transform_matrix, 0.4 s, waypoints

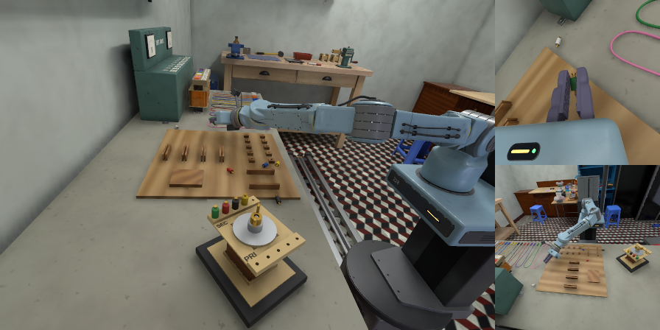R 839 -233 57, 79 -51 -34, -60 -75 -27, 10. Base. Camera 810 618 377, -11 -85 -51, -99 7 9
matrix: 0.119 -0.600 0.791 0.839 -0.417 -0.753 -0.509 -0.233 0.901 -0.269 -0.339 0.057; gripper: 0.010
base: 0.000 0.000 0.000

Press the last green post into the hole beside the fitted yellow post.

matrix: -0.034 -0.789 0.614 0.823 -0.383 -0.557 -0.737 -0.209 0.923 -0.260 -0.283 0.059; gripper: 0.000
